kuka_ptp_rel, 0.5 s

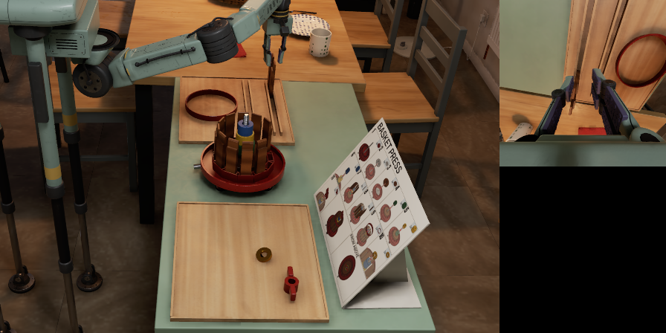R joints 14 112 -89 76 -69 96 140, 749 258 180, 0 0 -100, -97 -23 0, 31. Torso joints 584. Base. Camera 525 -1712 1187, 7 80 -59, 100 -4 7

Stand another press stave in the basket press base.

PTP_REL {A1 -7.54, A2 -0.60, A3 -3.30, A4 -7.01, A5 -0.23, A6 -0.43, A7 9.91}
